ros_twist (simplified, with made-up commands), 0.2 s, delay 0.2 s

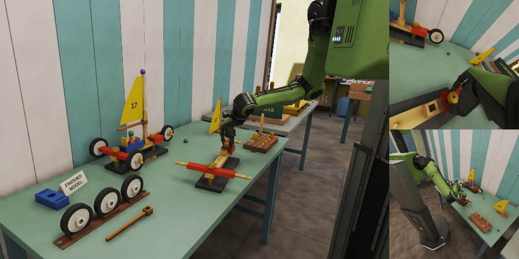R 284 -425 101, -3 2 -100, 24 -97 -2, 16, tips 10 27 124, 21 71 125, 6 45 70, -10 42 61. Base. Camera 514 595 493, -8 -95 -31, -100 7 3

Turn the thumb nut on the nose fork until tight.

twist: {linear: {x: 0.000, y: 0.000, z: 0.000}, angular: {x: 0.00, y: 0.00, z: 0.00}}
gripper: {position: 0.000}
thumb: {thumb_x: 0.049, thumb_y: 0.052, thumb_z: -0.007}
index: {index_x: -0.032, index_y: -0.053, index_z: -0.013}
middle: {middle_x: 0.000, middle_y: 0.000, middle_z: 0.000}
ring: {ring_x: 0.000, ring_y: 0.000, ring_z: 0.000}
cmd_vel: {linear: {x: 0.000, y: 0.000}, angular: {z: 0.00}}
